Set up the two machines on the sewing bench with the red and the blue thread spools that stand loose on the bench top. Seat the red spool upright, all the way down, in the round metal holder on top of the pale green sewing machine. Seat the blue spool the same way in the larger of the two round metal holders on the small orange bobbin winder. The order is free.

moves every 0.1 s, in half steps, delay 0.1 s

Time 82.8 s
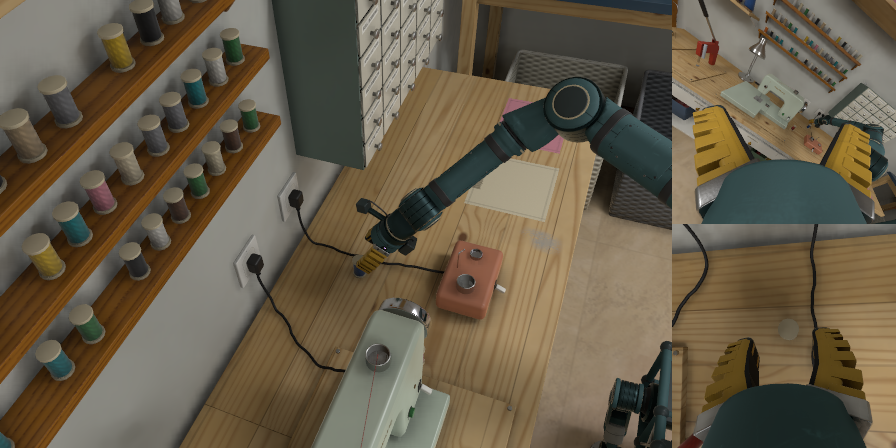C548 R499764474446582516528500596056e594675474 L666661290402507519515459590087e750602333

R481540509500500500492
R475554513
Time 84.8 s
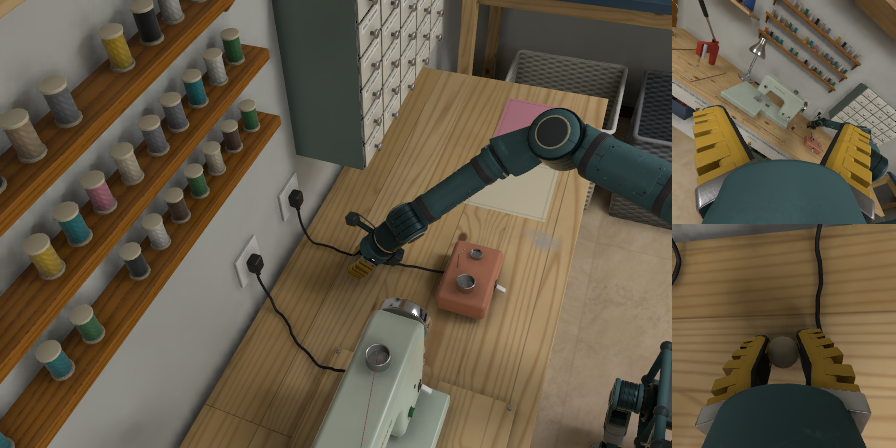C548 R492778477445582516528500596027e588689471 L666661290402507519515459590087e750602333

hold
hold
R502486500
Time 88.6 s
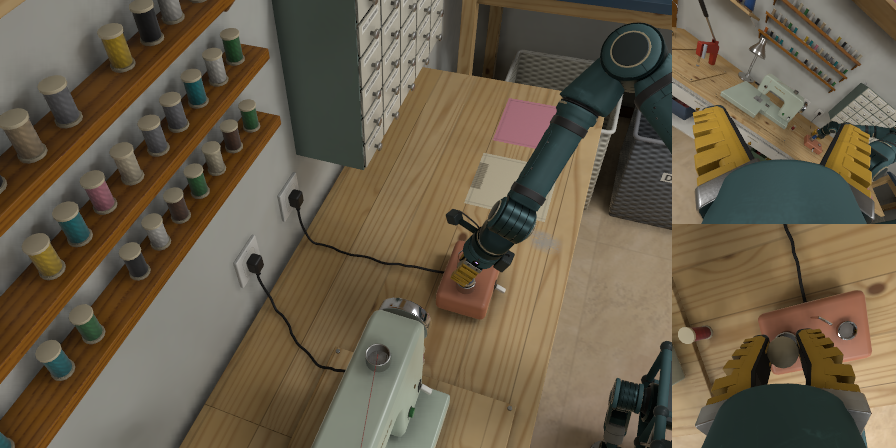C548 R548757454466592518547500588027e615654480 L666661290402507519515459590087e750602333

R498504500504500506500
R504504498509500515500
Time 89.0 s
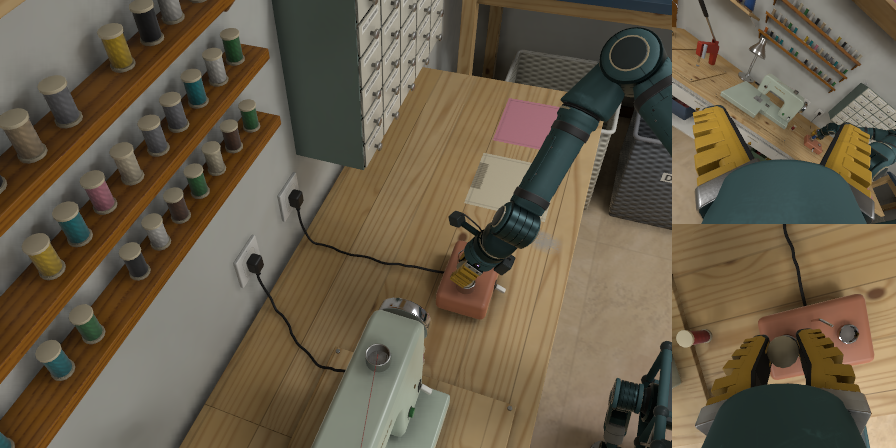C548 R548758454460589522547500588027e616657482 L666661290402507519515459590087e750602333

R506510496509500519500
R504512498505500510500
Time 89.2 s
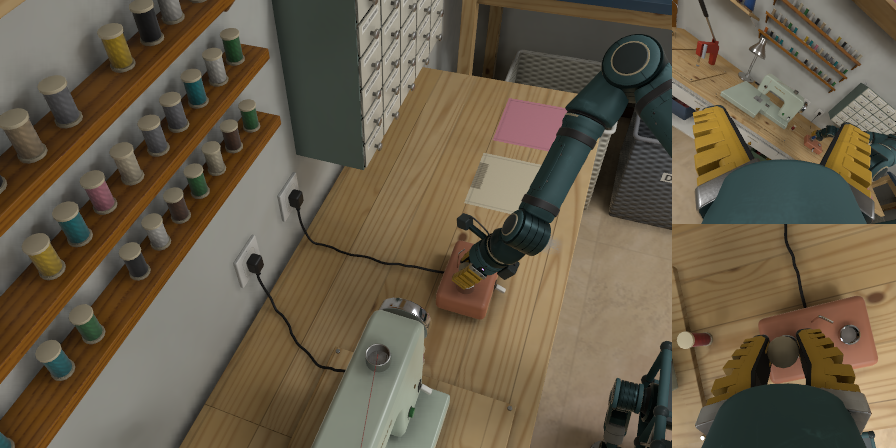C548 R549759453453584525547500588027e619662484 L666661290402507519515459590087e750602333

R502512498
R500510500e496508500
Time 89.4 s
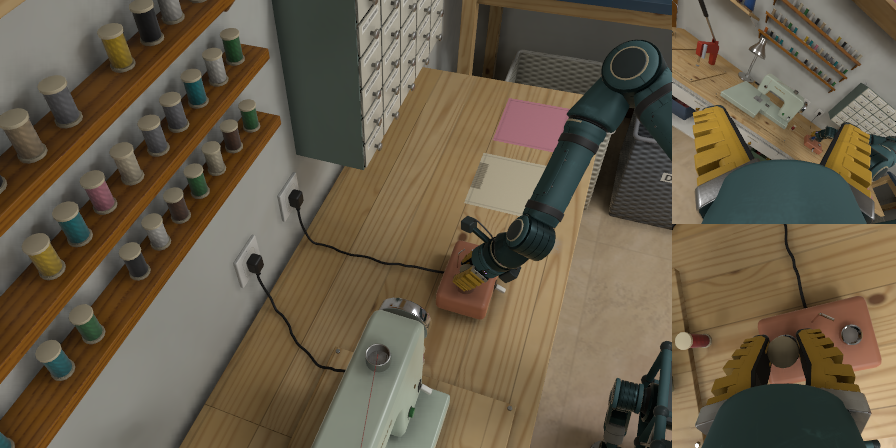C548 R549761453450583526547500588027e620666485 L666661290402507519515459590087e750602333

Re492500496
hold
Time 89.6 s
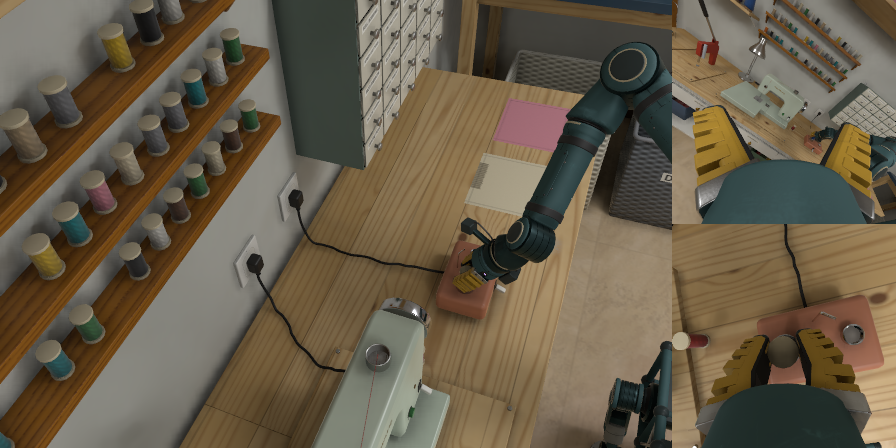C548 R549762453450583527547500588027e620667486 L666661290402507519515459590087e750602333

hold
R500500500500500500516
hold
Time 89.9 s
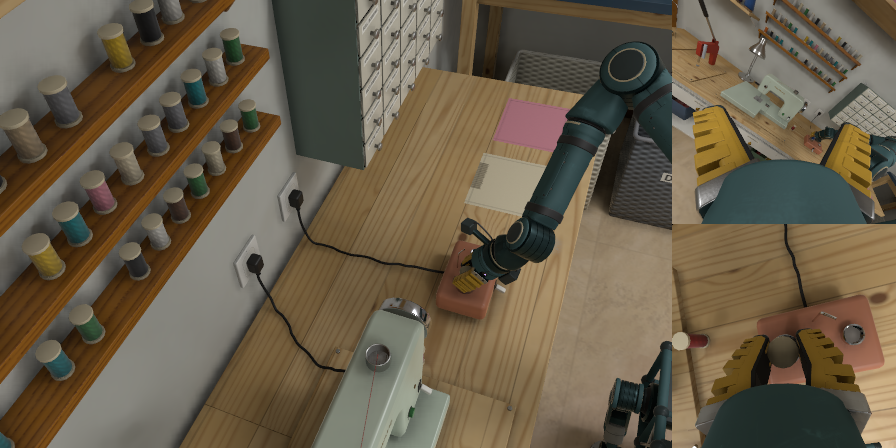C548 R549762453450583527547500588027e619667485 L666661290402507519515459590087e750602333

hold
hold
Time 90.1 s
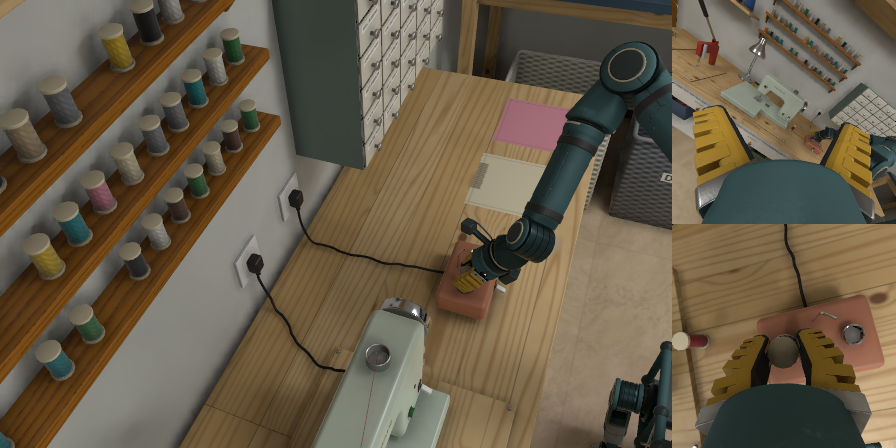C548 R549762453450583527547500588034e619667485 L666661290402507519515459590087e750602333

hold
hold
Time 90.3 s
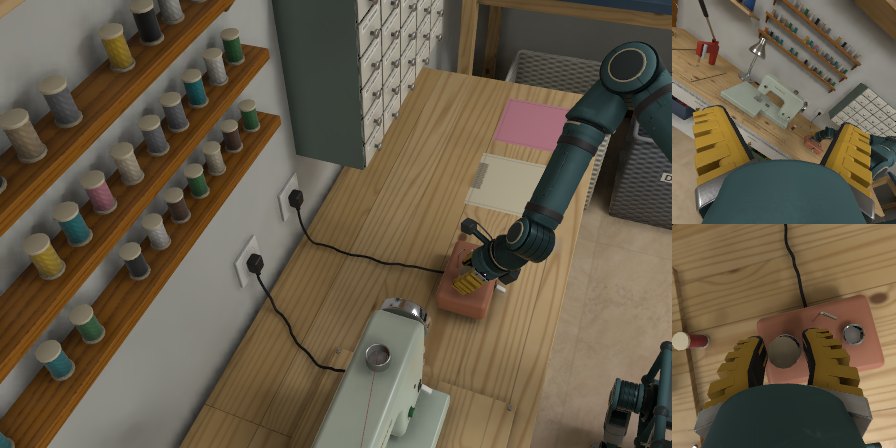C548 R549762453450583527547500588040e619667485 L666661290402507519515459590087e750602333

hold
hold
R504488496
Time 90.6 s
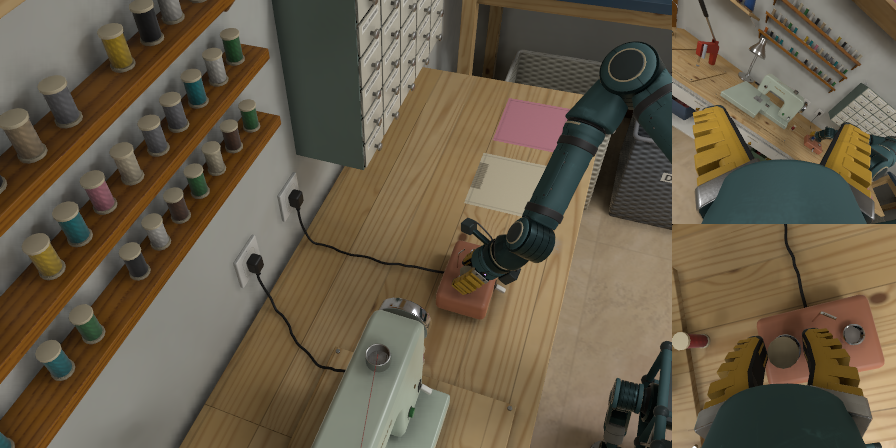C548 R549762453450583527547500588040e619667485 L666661290402507519515459590087e750602333

R506472492
R505452478500492500500
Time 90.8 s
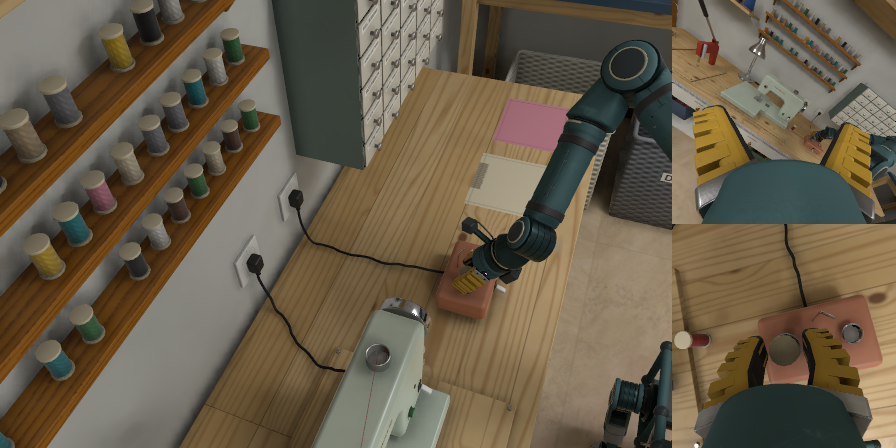C548 R549760453450583527547500588040e620666485 L666661290402507519515459590087e750602333

R500440460500480500500
R483454437500472500500
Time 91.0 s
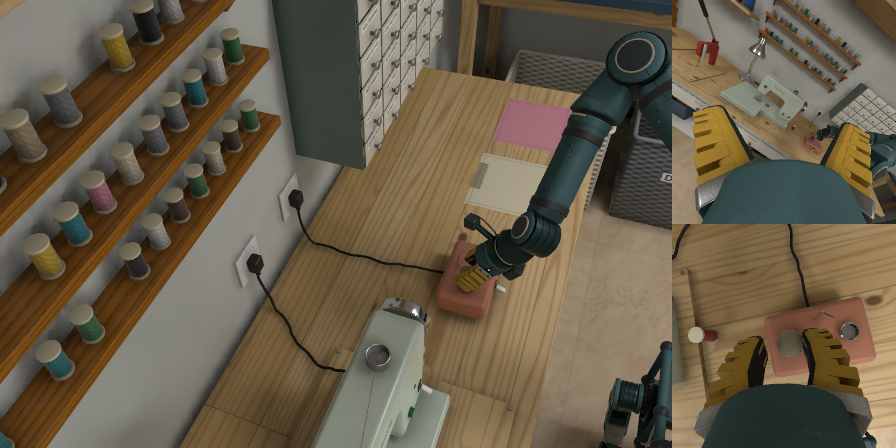C548 R550754450449583524543500590040e620661484 L666661290402507519515459590087e750602333

R464482420500470500504
R451508415500468500500
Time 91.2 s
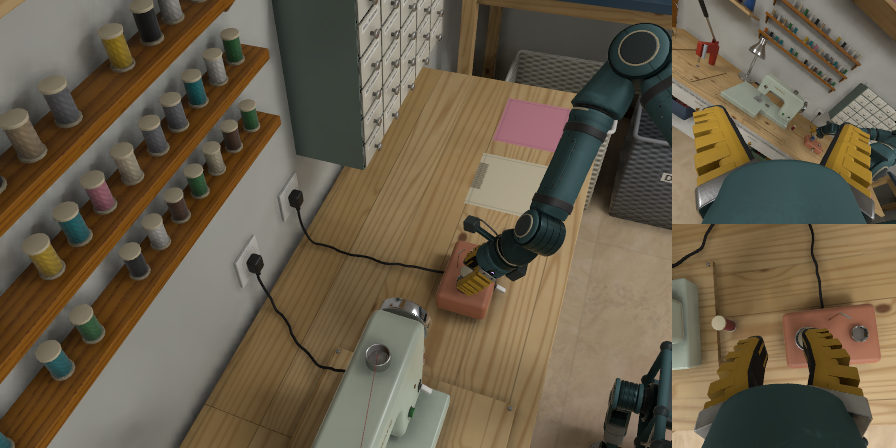C548 R547750442447582519533500594040e618656482 L666661290402507519515459590087e750602333

R444526417500466500509
R446538421500466500500
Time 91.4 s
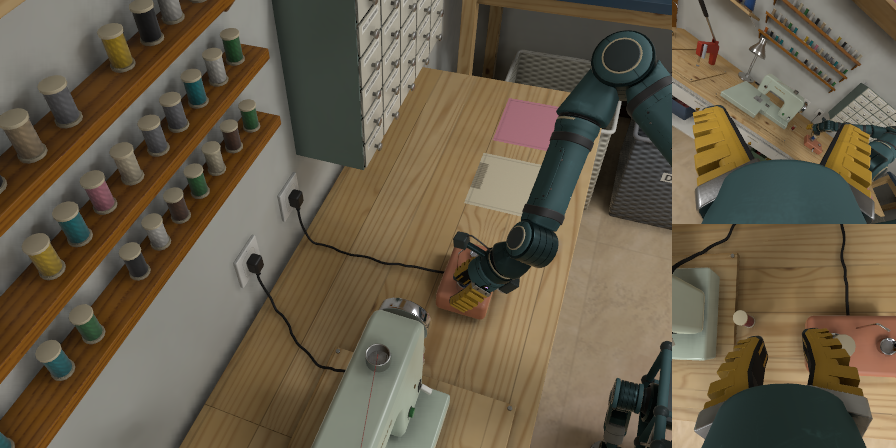C548 R541751433445583512521500598040e611657480 L666661290402507519515459590087e750602333

R452542431500468500513
R459544446498474500500
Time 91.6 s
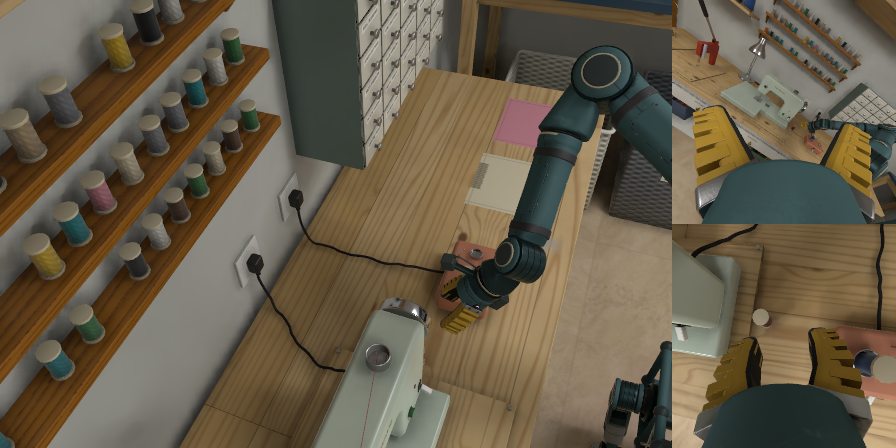C548 R535756425444583505509500600056e603662477 L666661290402507519515459590087e750602333

R468544464498480500500e461534484
R481536481500486500500e475526489
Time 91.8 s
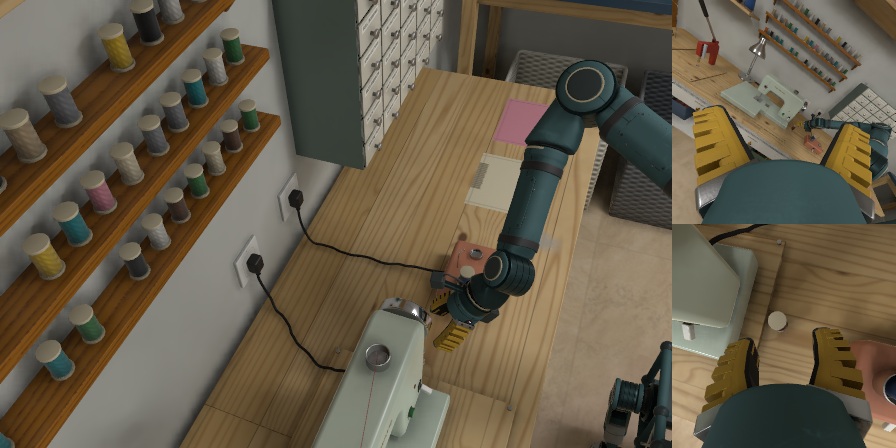C548 R531761419444583500500500600057e597668475 L666661290402507519515459590087e750602333

R490524491
R496512500
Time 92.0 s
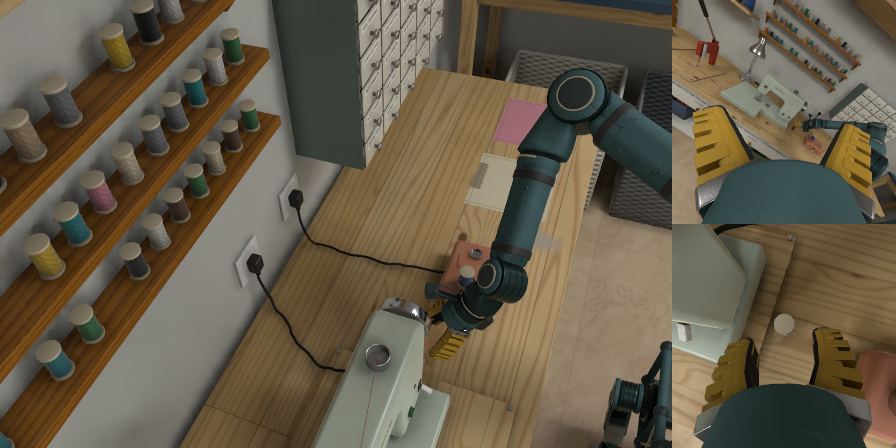C548 R529764418444583498495500600057e594670474 L666661290402507519515459590087e750602333

R498504500
hold
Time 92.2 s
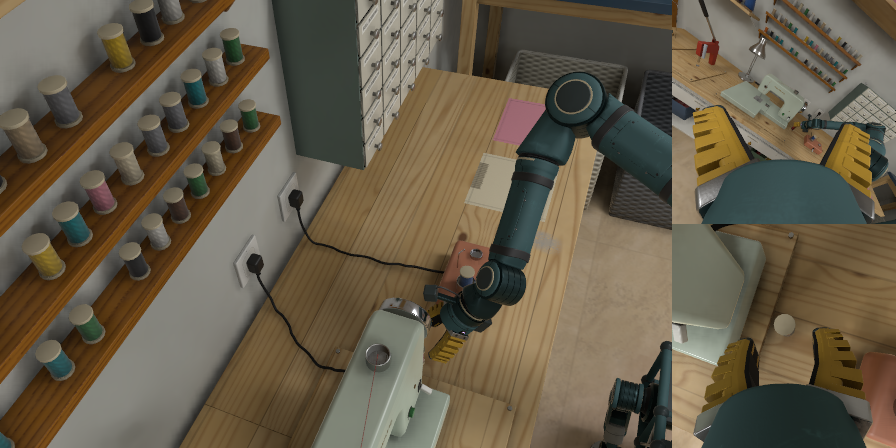C548 R529765418444583497495500600057e593672474 L666661290402507519515459590087e750602333

R500500500
hold
hold
